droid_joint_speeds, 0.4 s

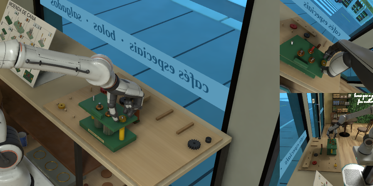R joints 19 -16 129 11 40 -45, 507 -82 163, -1 -1 -100, 100 3 -1, 36, tips 21 38 177, 33 95 178, 9 95 178, -14 57 94, -30 55 84. Torso joints 506. Base. Camera -379 -1063 1176, 58 58 -57, 73 -68 5

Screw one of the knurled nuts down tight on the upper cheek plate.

[0.27, 0.28, -0.25, 0.47, 0.72, -1.73, 0.73, 0.000, 0.000, 0.000, 0.000, 0.000, 0.000, 0.000, 0.000, 0.000, 0.000, 0.000, 0.000, 0.000, 0.000, 0.000, 0.000, 0.000, 0.000, 0.000]
